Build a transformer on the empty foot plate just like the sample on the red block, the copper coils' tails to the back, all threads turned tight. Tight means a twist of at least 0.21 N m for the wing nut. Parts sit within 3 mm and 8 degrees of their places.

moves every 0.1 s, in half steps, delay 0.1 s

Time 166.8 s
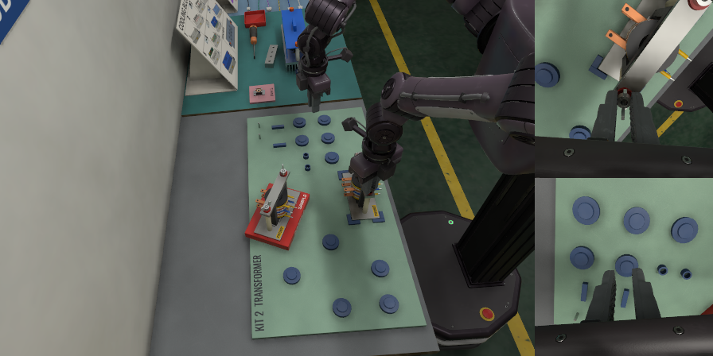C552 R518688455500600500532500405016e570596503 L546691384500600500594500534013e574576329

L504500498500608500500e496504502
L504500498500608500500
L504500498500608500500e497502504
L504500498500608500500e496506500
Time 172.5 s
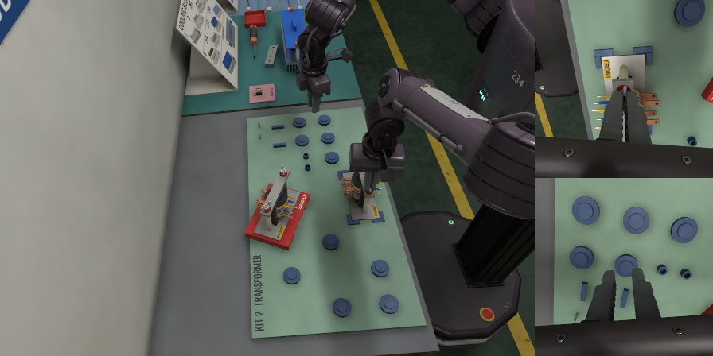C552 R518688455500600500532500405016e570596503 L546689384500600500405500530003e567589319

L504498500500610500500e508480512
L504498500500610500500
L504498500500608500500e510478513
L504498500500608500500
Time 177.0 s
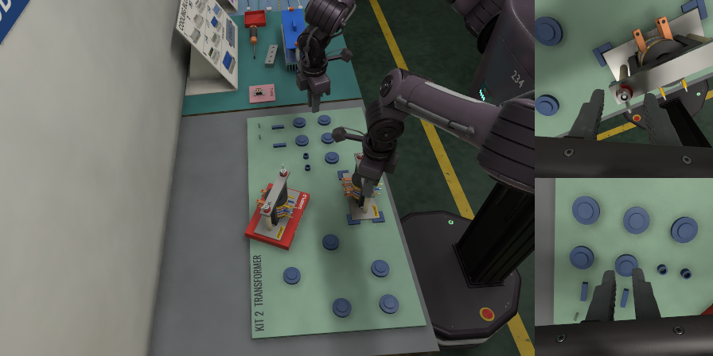C552 R518688455500600500532500405016e570596503 L546689384501600500527500596040e568587320

L502500499500396500500e490518494
L502500499501394502500
L504498498501394502500
L504500498500394500500e490520494
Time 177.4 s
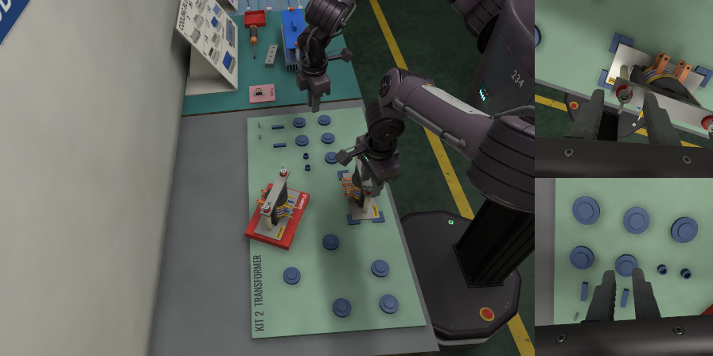C552 R518688455500600500532500405016e570596503 L546689384500600500449500586040e566592318

L502500499500394500500
L502500499500396500500
L502498499500396500500e493518494
L502498499500394500500e501496502
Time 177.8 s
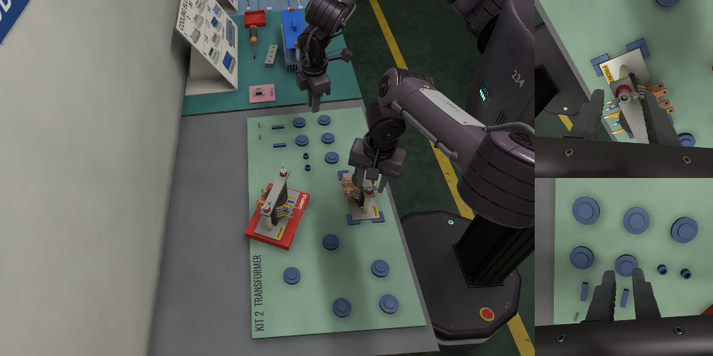C552 R518688455500600500532500405016e570596503 L547689384500600500403500523040e565596316

L504500498500394500500e502494504
L504498498500396500500
L502498499502396499461e501498502
L502500499502394499500e502492504
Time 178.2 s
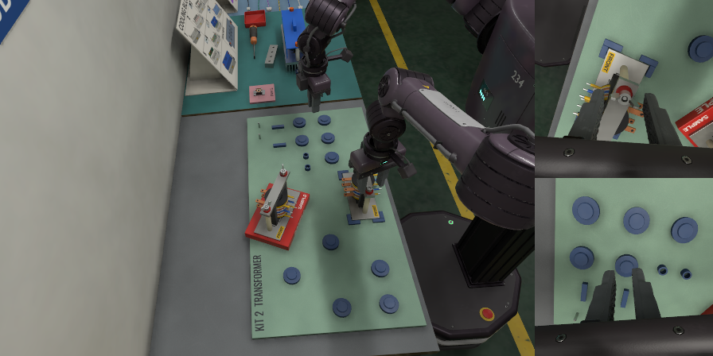C552 R518688455500600500532500405016e570596503 L547689384500600500416500446040e565595317

L502500499500402500500
L502500499500438500500
L502498499500486500500
L504498498500544500500
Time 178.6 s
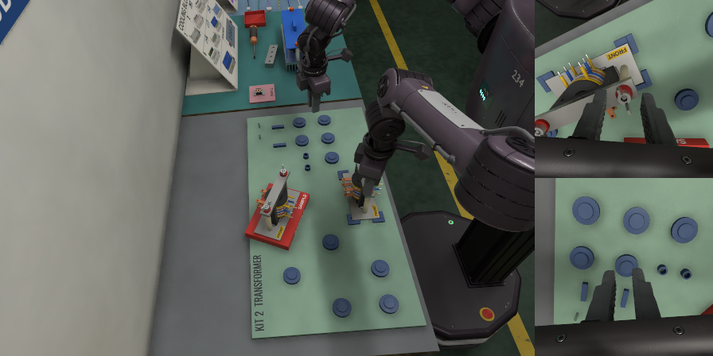C552 R518688455500600500532500405016e570596503 L546689384500600500459500409020e565596316

L504498498500588500500e506482508
L504498498500606500500
L504498498500608500500
L504498498500608500500e507480510
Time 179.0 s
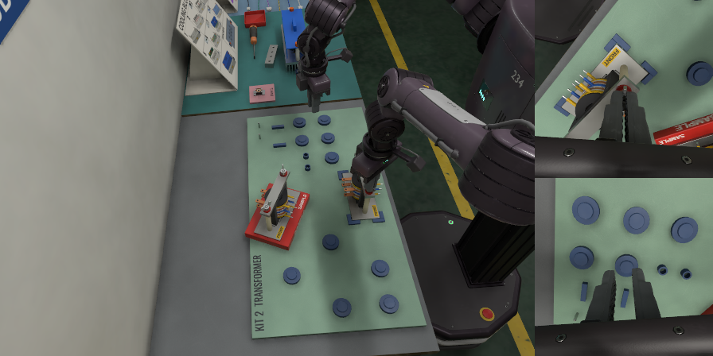C552 R518688455500600500532500405016e570596503 L546689384500600500412500452003e566592318

L504498498500610500500
L504498498501610502500e510478511
L504498498501608502500
L504498500500608500500
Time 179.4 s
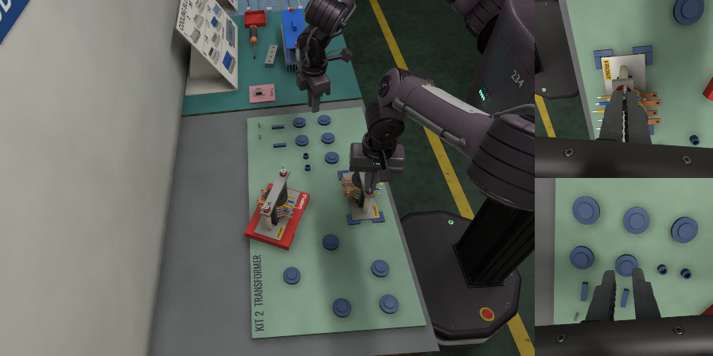C552 R518688455500600500532500405016e570596503 L546689384500600500406500533003e568587320

L504498500500610500500e509478515
L504498500500610500500
L504498498500610500500
L504498498500608500500e510478517
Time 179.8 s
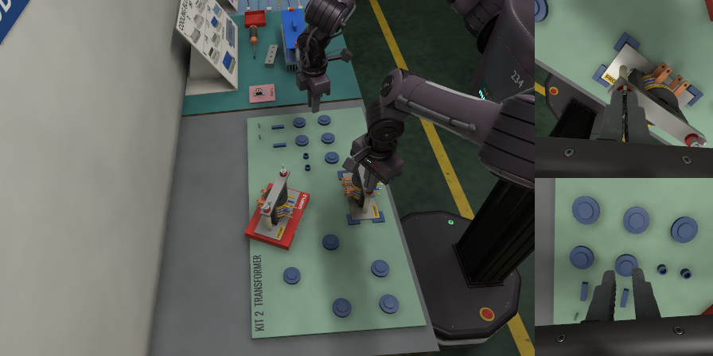C552 R518688455500600500532500405016e570596503 L546689384500600500461500592003e570583322

L504498498500608500500
L505498497500610500500
L505498497500610500500e512478521
L505498497498608501500
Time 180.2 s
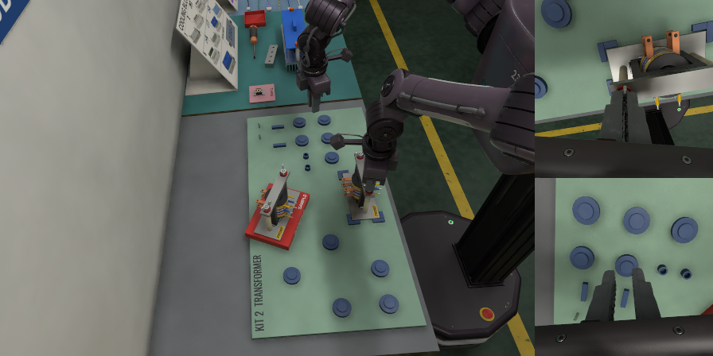C552 R518688455500600500532500405016e570596503 L546689384500600500542500591003e573577326

L505498497498608501500
L504498498500610500500
L504498498500610500500e503496505
L504498498500608500500
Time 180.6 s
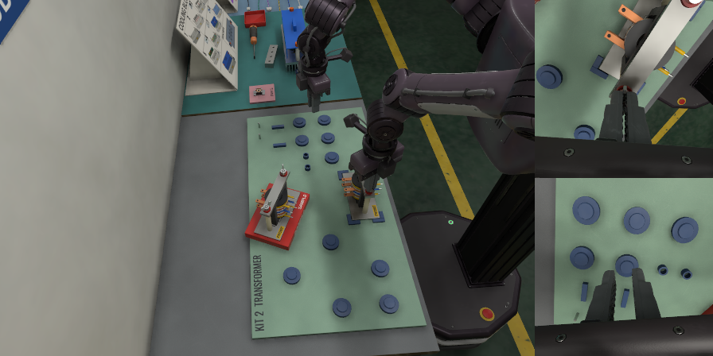C552 R518688455500600500532500405016e570596503 L546689384500600500595500530003e575574329

L504498498500608500500e497504499
L504498498500610500500
L503498496499610498500e496504500
L504498498500608500500
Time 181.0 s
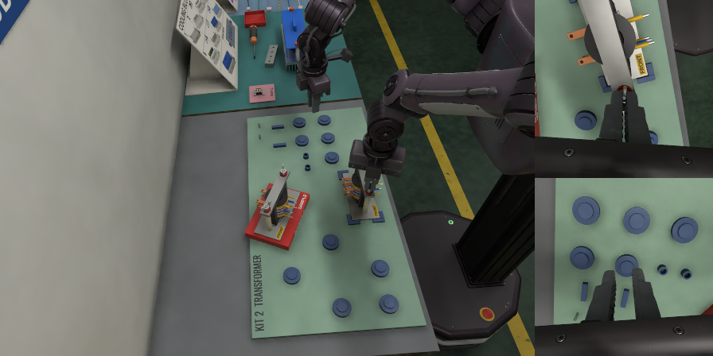C552 R518688455500600500532500405016e570596503 L546689384500600500586500449003e576574329

L504498498500608500500
L504496498500608500500
L504496498498602501537
L504496498498564501500
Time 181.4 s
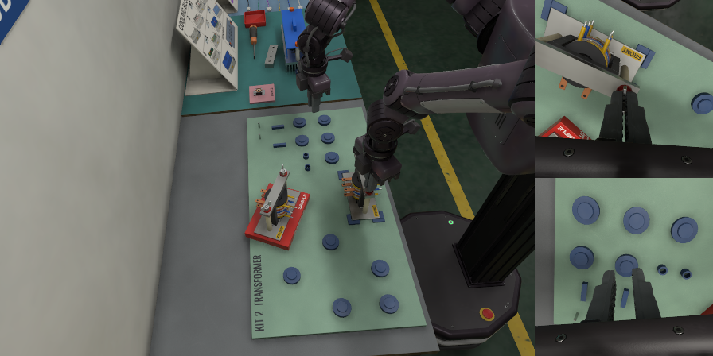C552 R518688455500600500532500405016e570596503 L546690384500600500522500402003e578571333

L504496498500522500500
L501498497
hold
hold
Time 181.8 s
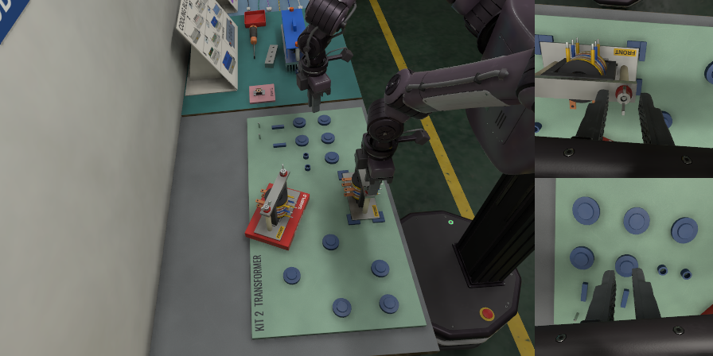C552 R518688455500600500532500405016e570596503 L547689384500600500503500400040e578570333

hold
hold
L504500498500484500500
L502500499500462500500
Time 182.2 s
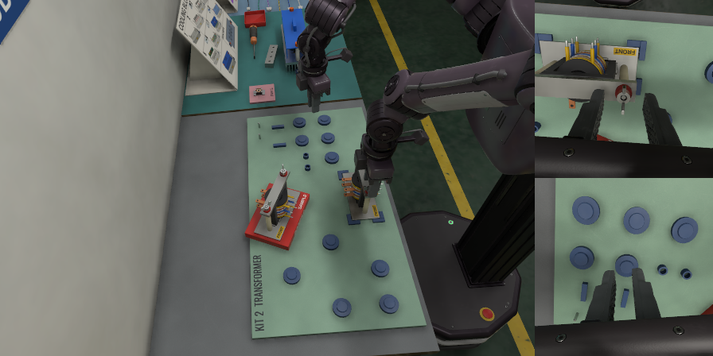C552 R518688455500600500532500405016e570596503 L546689384500600500505500400040e578571333

L502500499500432500500
L502500499500408500500
L502498499501396502500e485518483
L502498499501394502500
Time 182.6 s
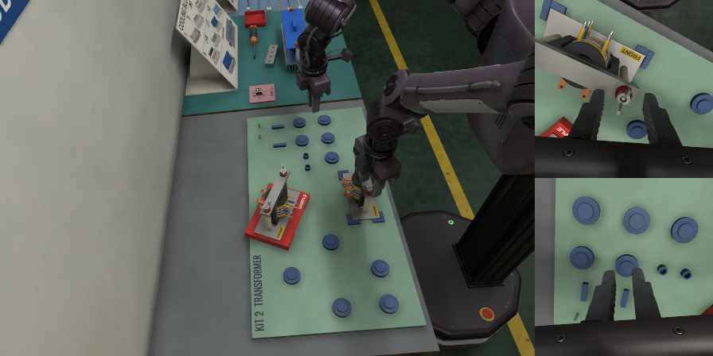C552 R518688455500600500532500405016e570596503 L546690384500600500558500418040e575574329

L504498498500394500500
L502500499500394500500
L501500497500394500500e487522486
L504500498500394500500
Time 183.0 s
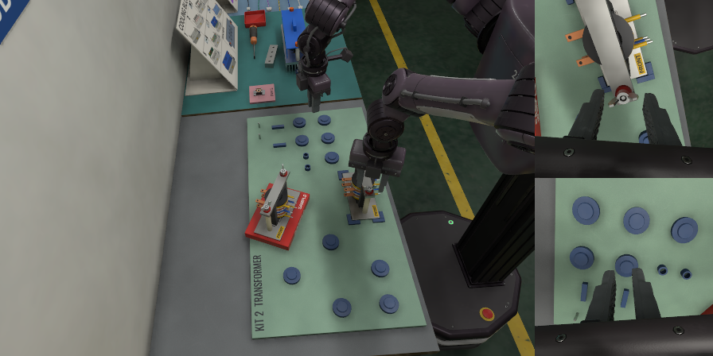C552 R518688455500600500532500405016e570596503 L546690384500600500599500486040e572579325

L504498498500394500500
L502498499500396500500
L502500499500396500500e487520491
L501500497501394502500
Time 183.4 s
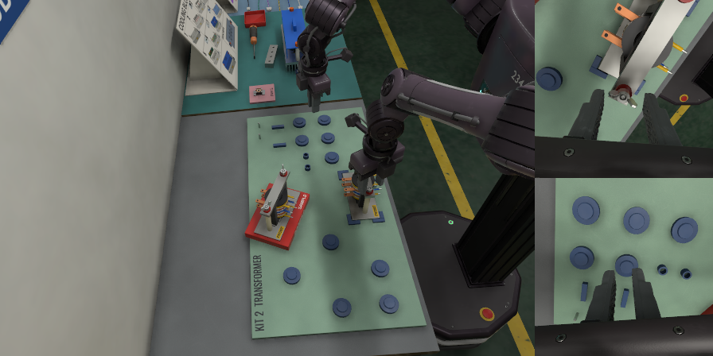C552 R518688455500600500532500405016e570596503 L547690384501600500578500562040e570584322

L502498499501394502500
L504500498500394500500e489520492
L502500499500394500500
L502498499500394500500
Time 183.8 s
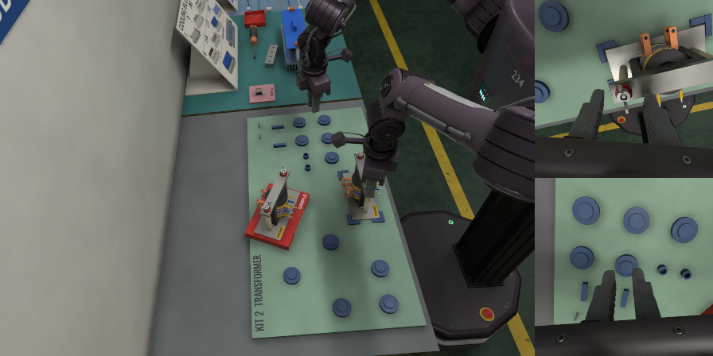C552 R518688455500600500532500405016e570596503 L547690384500600500509500600040e568588319

L502498499500394500500e490520494
L502498499500394500500
L504500498500394500500
L504500498500396500500e491518495
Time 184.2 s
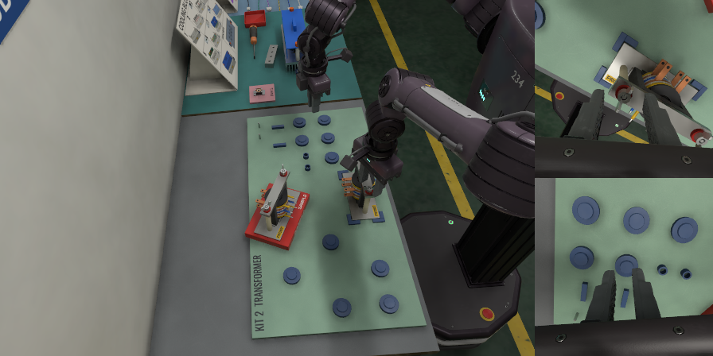C552 R518688455500600500532500405016e570596503 L546689384500600500433500575040e566593317

L502500499500396500500
L502500499500394500500e495512498
L502498499500394500500e502496504
L502498499500394500500
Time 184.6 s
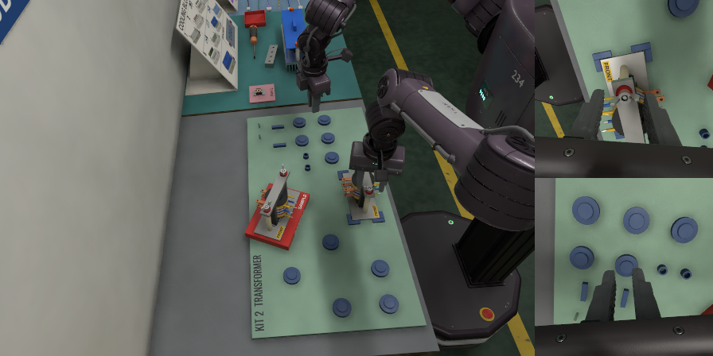C552 R518688455500600500532500405016e570596503 L546690384500600500400500503040e565595317

L502498499500394500500e495510498
L504500498500394500461e501494502
L504500498500394500500e502494504
L502498499500402500500
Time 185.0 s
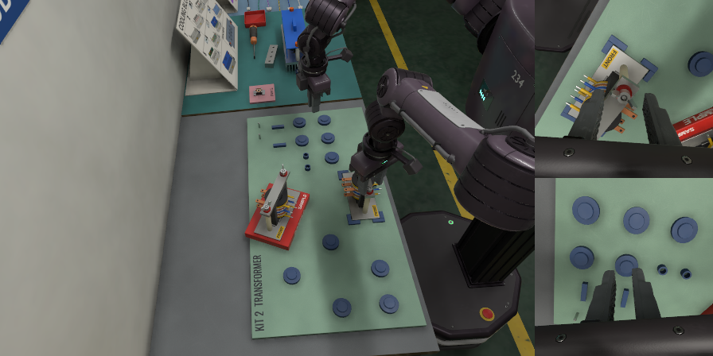C552 R518688455500600500532500405016e570596503 L547690384500600500429500430040e565595317

L502498499500440500500
L501500497500486500500
L502500499501542502500e504490503
L502498499500588500500
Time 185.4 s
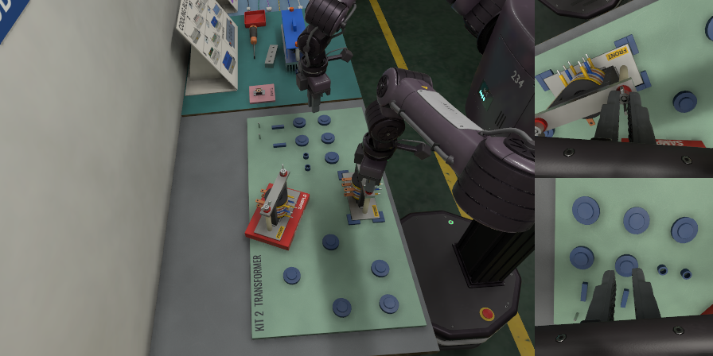C552 R518688455500600500532500405016e570596503 L546690384500600500453500412003e565595317

L502498499500606500500
L502498499500610500500e506480508
L502498499500610500500
L503498501500608500500e507478510
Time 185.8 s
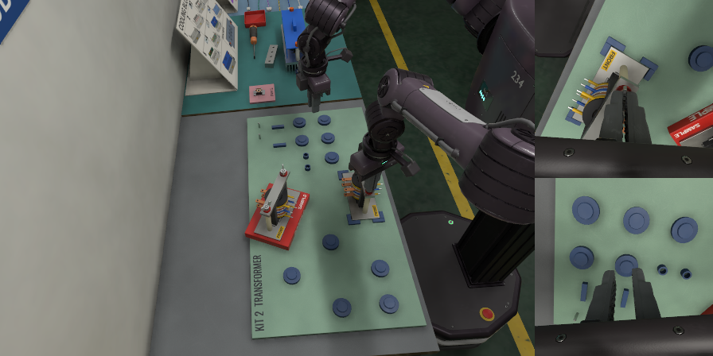C552 R518688455500600500532500405016e570596503 L546690384500600500404500472003e566591318

L504498500500608500500
L504498500500610500500e508480512
L504498500500610500500
L504498500500608500500e510478513
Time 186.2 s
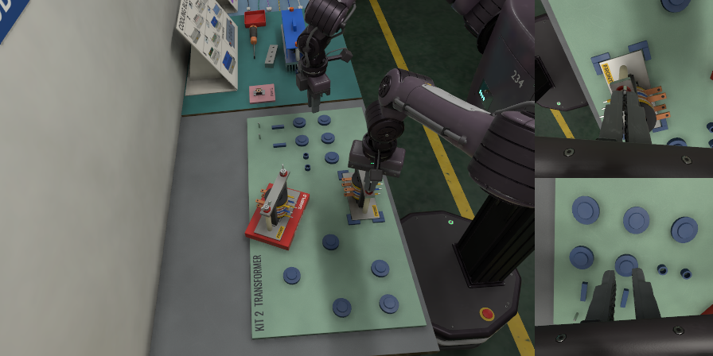C552 R518688455500600500532500405016e570596503 L546690384500600500415500552003e568587320

L504498500500608500500
L504498500500610500500
L504498500500610500500e509478515
L504498500500608500500
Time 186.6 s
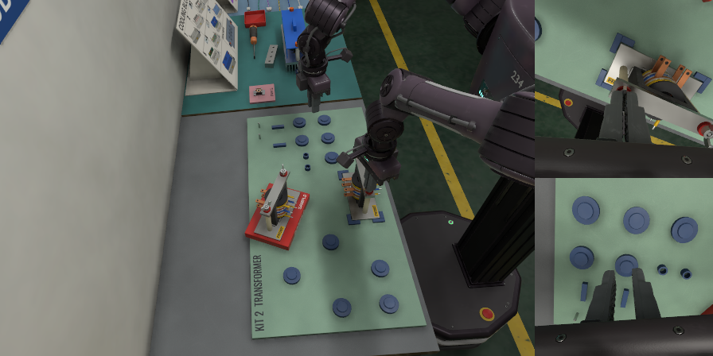C552 R518688455500600500532500405016e570596503 L546690384500600500481500598003e571582323

L504498500500608500500
L504498498500610500500e513478518
L505498497500610500500
L505498497500608500500
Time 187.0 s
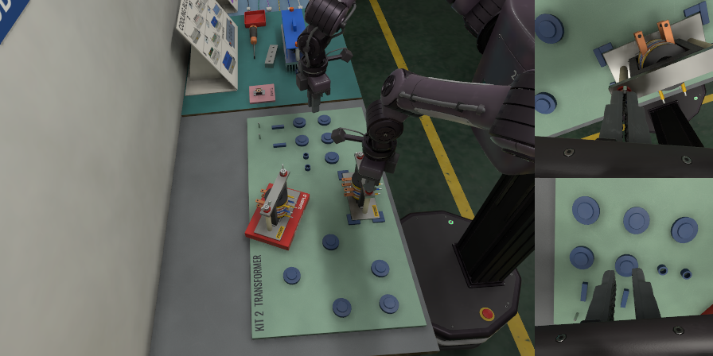C552 R518688455500600500532500405016e570596503 L546690384500600500560500580003e574577327

L504498498500608500500
L504498498500608500500e502494510
L504498498500608500500
L504498498500608500500e499500503
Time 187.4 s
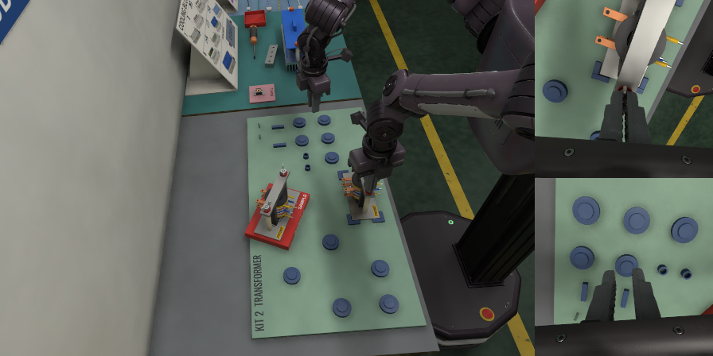C552 R518688455500600500532500405016e570596503 L546690384500600500600500510003e575574329

L504498498500610500500
L504498498500610500500e496504500
L504498498500608500500
L503498496500608500500
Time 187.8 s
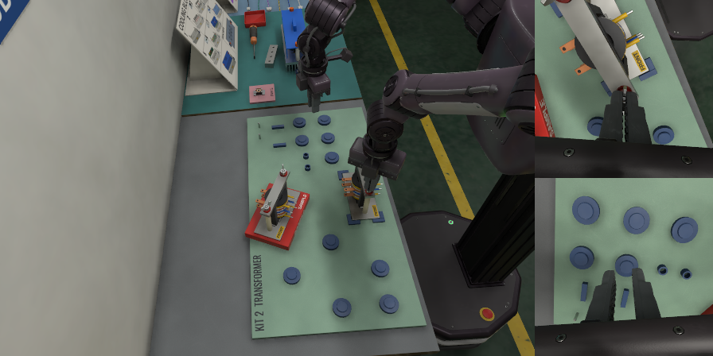C552 R518688455500600500532500405016e570596503 L546690384500600500574500433003e576574329

L504498498500610500500
L502498499498602501537
L502496499498562501500
L502496499500520500500
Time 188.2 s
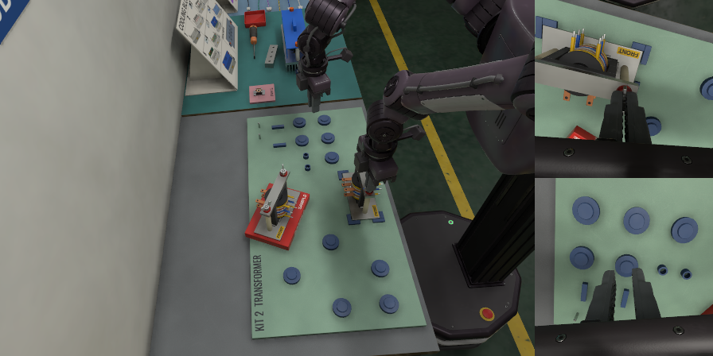C552 R518688455500600500532500405016e570596503 L547690384500600500507500400003e578571333

hold
hold
hold
hold
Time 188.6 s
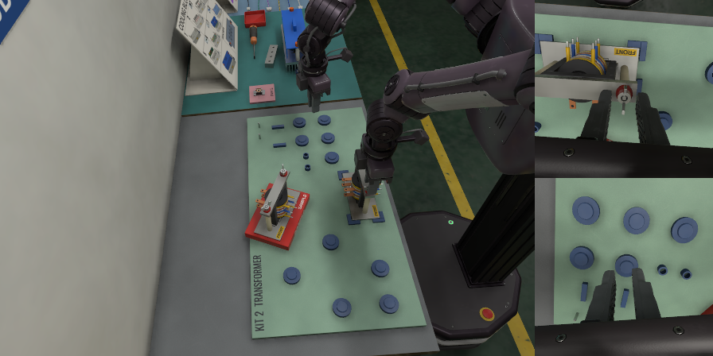C552 R518688455500600500532500405016e570596503 L547689384500600500503500400039e578570333

hold
hold
hold
L504500498500484500500
L504502498500464500500
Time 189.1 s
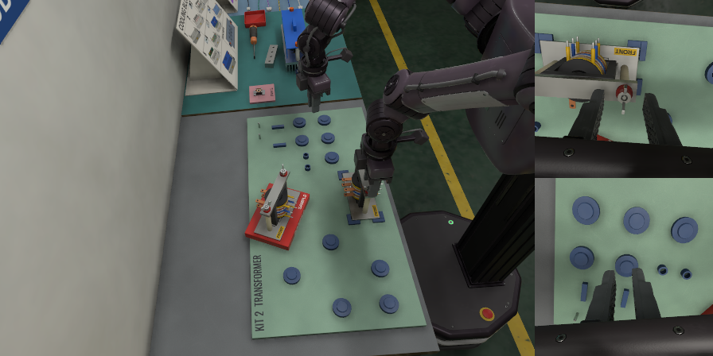C552 R518688455500600500532500405016e569596503 L547689384500600500505500400040e578571333

L501502497501438502500
L501500497501418502500
L503498496500408500500
L502498499500406500500
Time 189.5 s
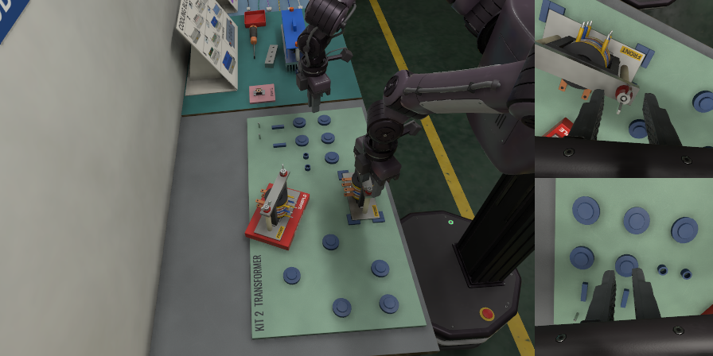C552 R518688455500600500532500405016e569596503 L547690384500600500554500416040e575574329

L502498499500406500500
L502500499500406500500e488518488
L502500499500406500500
L504500498500408500500
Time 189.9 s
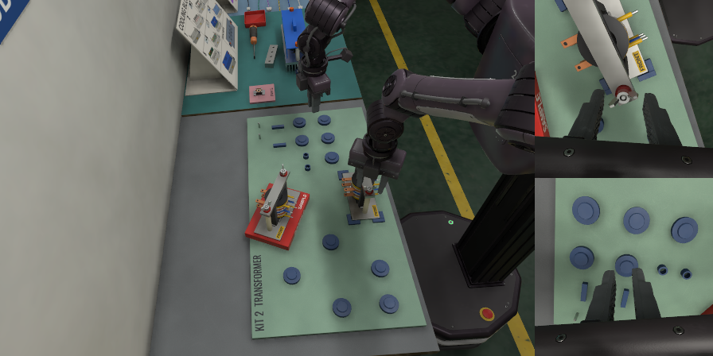C552 R518688455500600500532500405016e570596503 L546690384500600500596500473040e573579326

L504498498500408500500
L502498499500406500500e489518490
L502500499501406502500
L502500499501406502500
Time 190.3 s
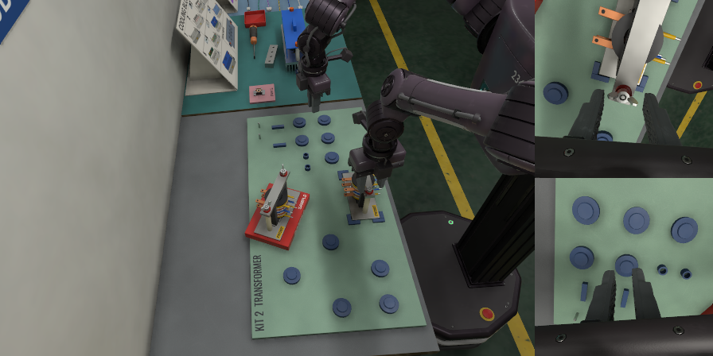C552 R518688455500600500532500405016e570596503 L546690384500600500591500542040e570583323

L504500498500406500500e489518492
L502498499500414500500
L502498499500446500500
hold
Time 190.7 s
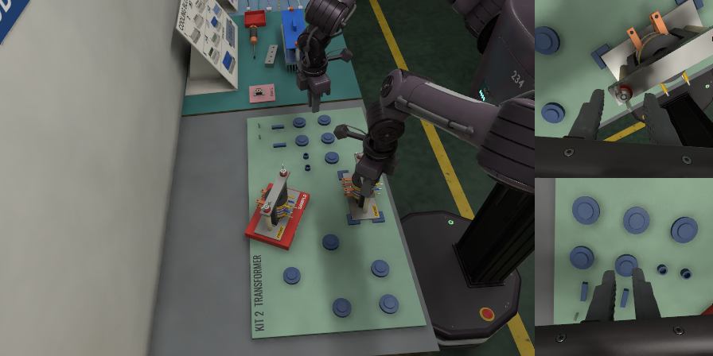C552 R518688455500600500532500405016e570596503 L547690384500600500546500589040e569586321

L502500499500498500500
L502500499500500500461
hold
hold
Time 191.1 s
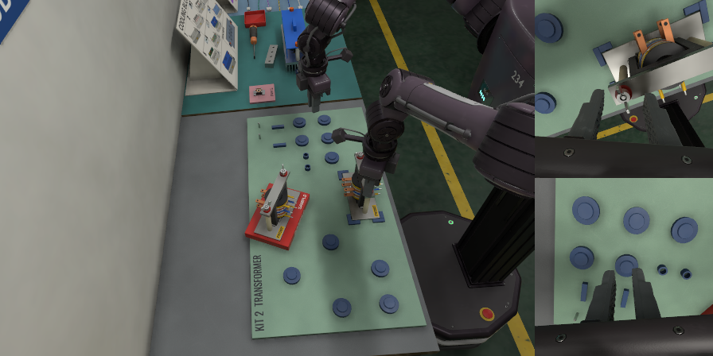C552 R518688455500600500532500405016e570596503 L546690384500600500542500591040e568586321

hold
hold
hold
L504498498
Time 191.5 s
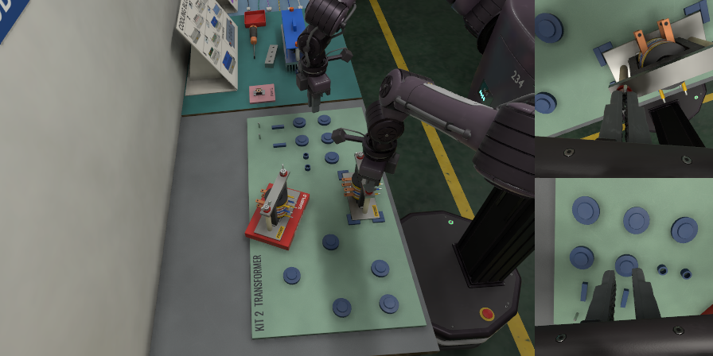C552 R518688455500600500532500405016e570596503 L546690384500600500543500590003e568586321

hold
L504498498500508500500
L504498498500546500500
L504498498500586500500e508482512
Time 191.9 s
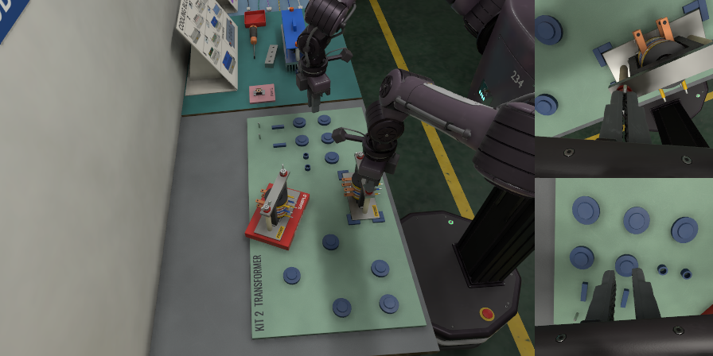C552 R518688455500600500532500405016e570596503 L546690384500600500556500583003e569586321

L504498498500602500500
L504498498500606500500
L504498498500608500500e510478517
L504498498500604500500
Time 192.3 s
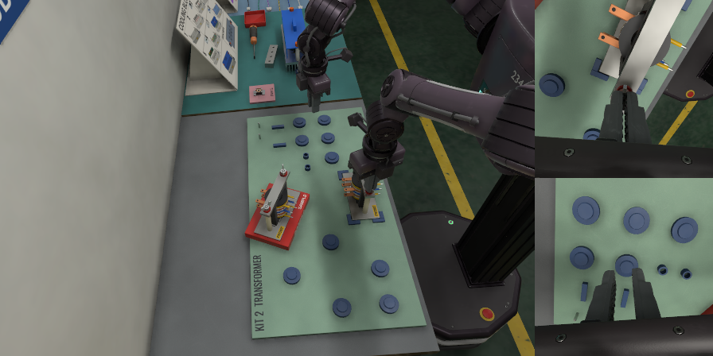C552 R518688455500600500532500405016e570596503 L546690384500600500598500518003e571581324

L504498498500592500500
L504498498500582500500
L504498500500576500500e509484518
L504498500500570500500
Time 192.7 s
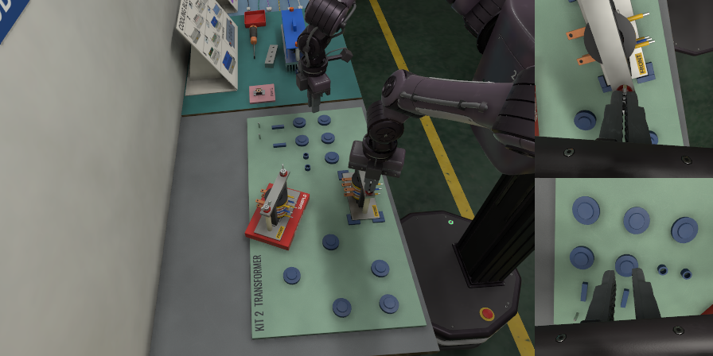C552 R518688455500600500532500405016e570596503 L546690384500600500590500456003e574577327

L504498500500544500500
hold
hold
L504498498499504498513
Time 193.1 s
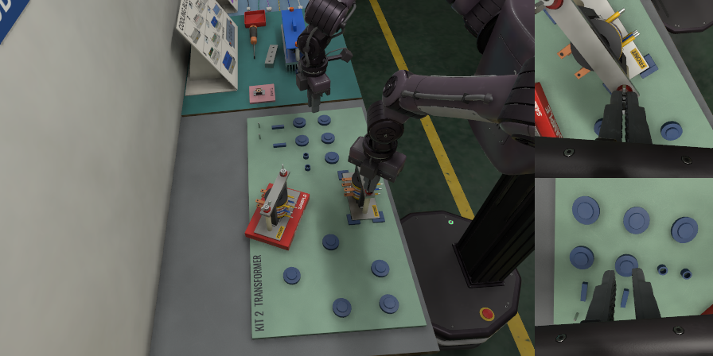C552 R518688455500600500532500405016e570596503 L546690384500600500580500440003e574576328

hold
L504498500500502500500
hold
L501496497500500500523
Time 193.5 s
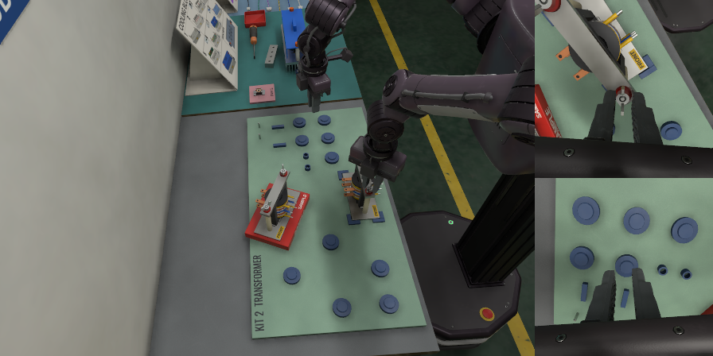C552 R518688455500600500532500405016e570596503 L547690384500600500580500439016e574576328

L500482500500496500500
L500466504500488500500
L502452519500482500500
L502448537500476500500
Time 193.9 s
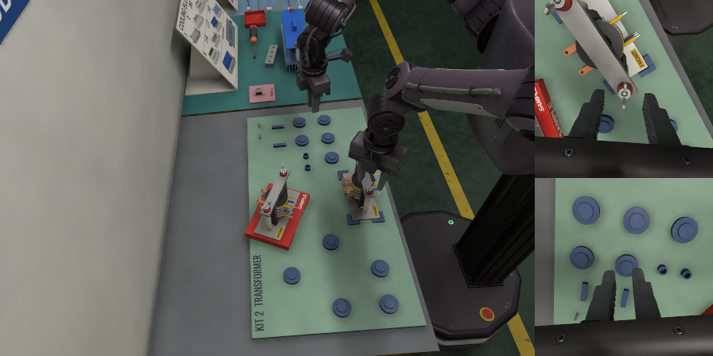C552 R518688455500600500532500405016e570596503 L546683386500600500584500446039e577574328

L499468564500472500500
L497496583500468500500
L499520587500468500500
L500532580501472502500
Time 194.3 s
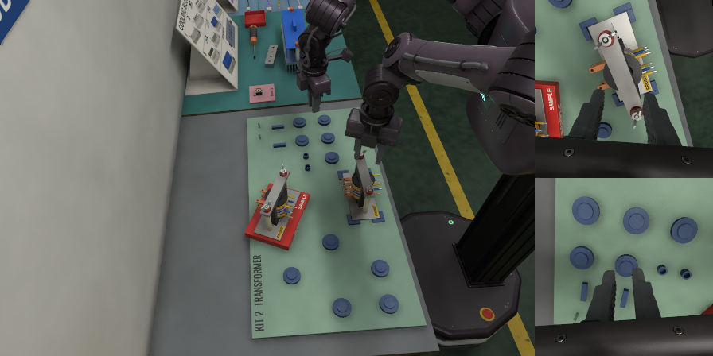C552 R518688455500600500532500405016e569596503 L546681403501600499594499467039e572576340

L500530557501478502500e476524558
L501522535502480499500
L502512514503464501500
L502502504501444502500
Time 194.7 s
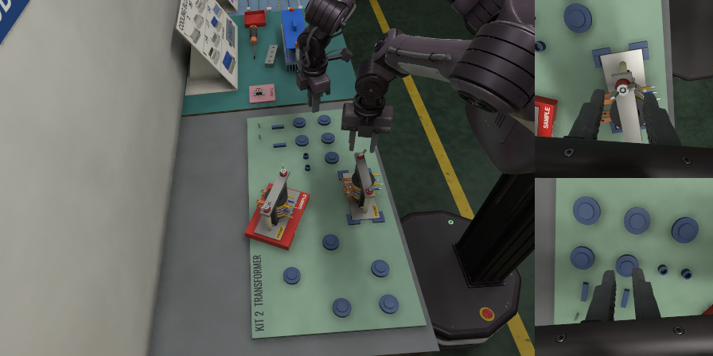C552 R518688455500600500532500405016e569596503 L545686412500600500599500488039e567580348

L501498497500424500500
L501498497500410500500
L502500499501402502500
L504500498501402502500e485524492
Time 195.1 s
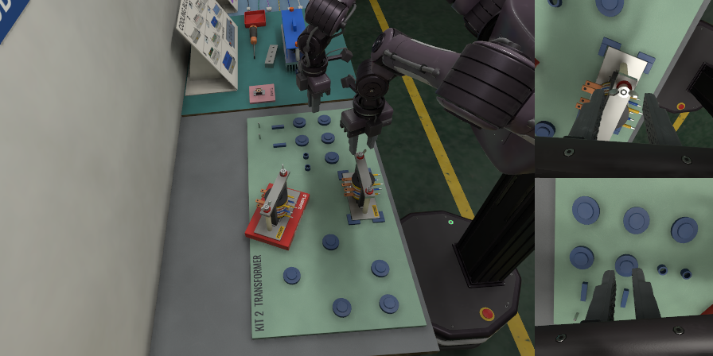C552 R518688455500600500532500405016e569596503 L545686412500600500586500552039e563586345

L503498496500402500500
L503498496500404500500
L502500499500416500500
L502500499500432500500
